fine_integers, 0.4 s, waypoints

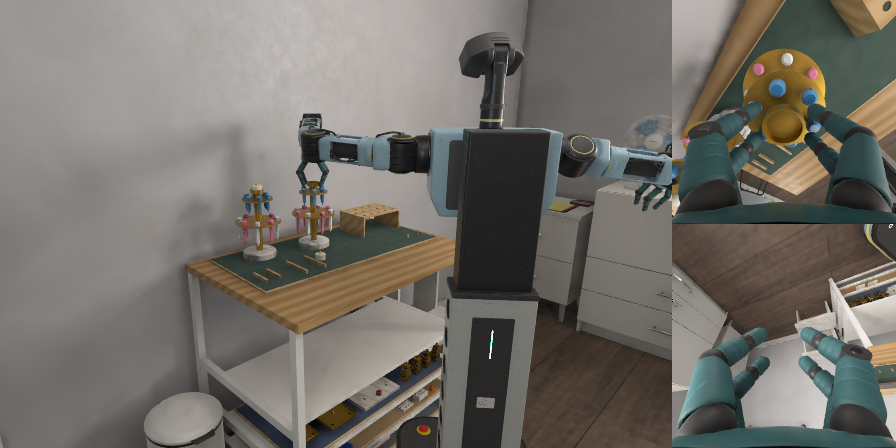R 401 -626 216, 37 18 -91, -45 90 0, 34, tips 18 -25 131, 19 25 131, -19 25 131, -19 -25 131. L 468 545 260, 0 0 -100, -5 -100 0, 48, tips 19 32 131, 19 -32 131, -19 -33 131, -19 32 131. Base. Camera -1276 296 606, 96 9 -28, 9 -100 0
40064,-62559,21557,-6245,26510,1299,3383,1850,-2492,13071,1857,2510,13137,-1857,2481,13104,-1857,-2461,13076,46822,54540,26047,-31360,794,-11,4796,1860,3197,13106,1857,-3219,13118,-1857,-3258,13113,-1857,3213,13140,0,0,0

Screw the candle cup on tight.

40084,-62595,21522,-6247,26509,1292,3341,1849,-2498,13067,1857,2468,13119,-1857,2500,13075,-1857,-2494,13061,46804,54558,26043,-27484,-15129,-42,3818,1860,2797,13056,1857,-2719,13068,-1857,-2758,13063,-1857,2713,13090,-2,3,-10
